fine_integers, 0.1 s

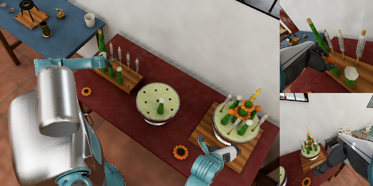R 573 -236 552, 17 55 -82, 96 -29 0, 96, tips 15 -12 123, 21 106 124, 4 106 125. L 336 556 176, 35 1 -94, 5 -100 0, 11, tips 20 -28 125, 21 -69 126, 5 -40 64. Camera 165 -466 1533, 18 48 -86, 94 -33 1
57307,-23616,55218,-21608,-16026,-6859,9600,1505,-1202,12308,2122,10563,12425,404,10632,12533,33580,55647,17586,-30863,-756,-5502,1150,2040,-2808,12462,2100,-6924,12640,522,-3990,6444

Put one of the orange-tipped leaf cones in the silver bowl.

57310,-23611,55218,-21609,-16027,-6858,9600,1500,-1198,12309,2123,10560,12426,403,10630,12534,33581,55648,19486,-30868,-753,-5499,0,2144,-4082,12115,2027,-5897,12379,523,-3992,6434
